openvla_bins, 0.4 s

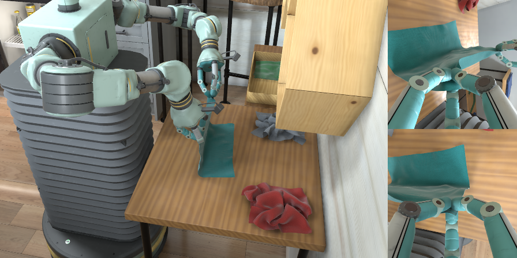R 12 22 1093, 28 61 74, -62 70 -35, 0, tips 0 -10 145, 6 2 143, -7 3 145. L 62 -124 1277, 4 97 -25, 27 -25 -93, 0, tips 0 5 148, 5 -4 148, -9 -5 150. Base. Camera 846, 0 -79 -62

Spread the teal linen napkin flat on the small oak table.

107 142 144 130 122 135 0 128 128 128 128 128 128 128 128 128 107 142 144 132 128 133 23 128 128 128 128 128 128 128 128 128 128 128 128
